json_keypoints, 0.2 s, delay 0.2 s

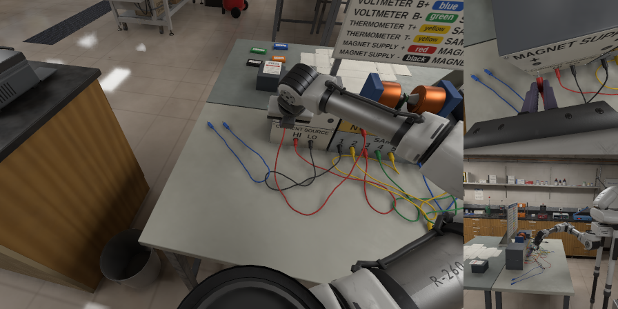R 791 -33 145, 50 -1 -87, 0 -100 1, 11. Base. Head 12 49. Camera 246 16 594, 65 14 -75, 21 -98 0
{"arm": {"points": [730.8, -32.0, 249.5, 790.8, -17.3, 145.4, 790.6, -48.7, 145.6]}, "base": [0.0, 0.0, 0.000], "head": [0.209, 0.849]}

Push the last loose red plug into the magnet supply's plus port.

{"arm": {"points": [748.4, -33.3, 249.6, 808.4, -24.3, 145.6, 808.3, -44.3, 145.7]}, "head": [0.211, 0.847]}
